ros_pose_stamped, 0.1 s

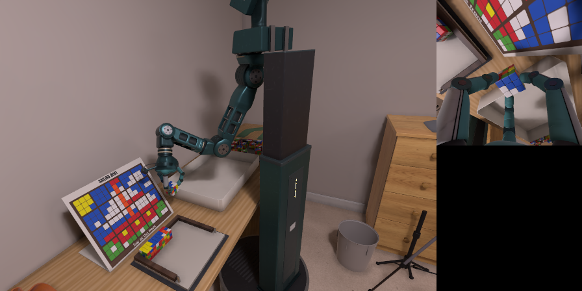R 196 400 931, 12 -11 -99, 71 -68 16, 44, tips 0 -31 152, 26 15 152, -27 15 152. Base. Camera -584 768 1443, 71 -60 -38, -66 -75 -7
pose: {position: {x: 0.1961, y: 0.3998, z: 0.9307}, orientation: {x: 0.916, y: 0.392, z: 0.033, w: 0.073}}
gripper: {position: 0.0442}
thumb: {thumb_x: 0.0000, thumb_y: -0.0309, thumb_z: 0.1517}
index: {index_x: 0.0256, index_y: 0.0148, index_z: 0.1518}
middle: {middle_x: -0.0267, middle_y: 0.0154, middle_z: 0.1516}
base: {forward: 0.0000, left: 0.0000, turn_left: 0.000}

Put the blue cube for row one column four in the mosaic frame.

pose: {position: {x: 0.1446, y: 0.4338, z: 0.9251}, orientation: {x: 0.917, y: 0.396, z: 0.016, w: 0.050}}
gripper: {position: 0.0294}
thumb: {thumb_x: 0.0000, thumb_y: -0.0191, thumb_z: 0.1474}
index: {index_x: 0.0116, index_y: 0.0068, index_z: 0.1458}
middle: {middle_x: -0.0127, middle_y: 0.0044, middle_z: 0.1456}
